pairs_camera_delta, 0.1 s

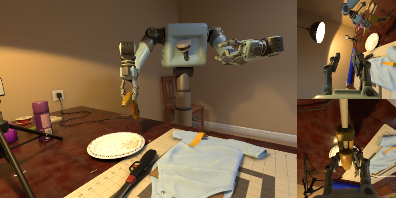R -88 -1 745, 4 100 1, 98 -3 -21, 34. L 282 -183 625, -98 14 -13, 7 89 45, 37. Camera 1044, -5 -98 -19

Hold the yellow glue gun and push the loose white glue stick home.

R: position x=-4 y=+36 z=+15 rotation rx=+9.2 ry=-4.5 rz=-1.4 grip=-33 | L: position x=+0 y=+0 z=+0
